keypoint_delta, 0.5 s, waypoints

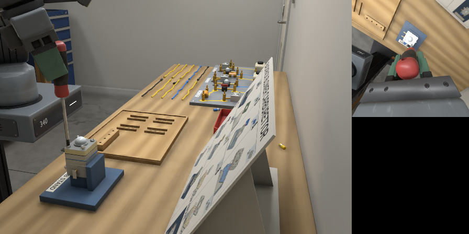R -218 140 595, 29 95 14, 48 -1 -88, 33. Base. Camera 1221, 0 36 93, 100 -1 0

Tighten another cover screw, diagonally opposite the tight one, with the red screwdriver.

R506501551529500393456501452 B500500500
